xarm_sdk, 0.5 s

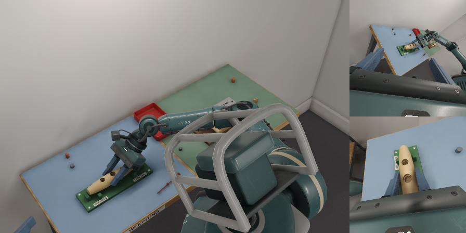R 504 53 48, 0 77 -64, 100 0 0, 35. L 389 376 247, 54 -76 -38, -63 -65 41, 110. Base. Camera -238 386 1087, 56 -45 -70, -63 -78 0
right.set_servo_cartesian([503.9, 53.2, 48.0, 179.8, -50.1, 90.3])
right.set_gripper_position(271)
left.set_servo_cartesian([389.5, 375.9, 246.6, 132.3, -56.1, -1.8])
left.set_gripper_position(850)
base.move(0.0, 0.0, 0.0)

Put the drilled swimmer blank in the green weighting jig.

right.set_servo_cartesian([503.7, 53.5, 35.3, 179.6, -49.4, 90.4])
right.set_gripper_position(5)
left.set_servo_cartesian([389.4, 375.9, 246.6, 132.3, -56.1, -1.8])
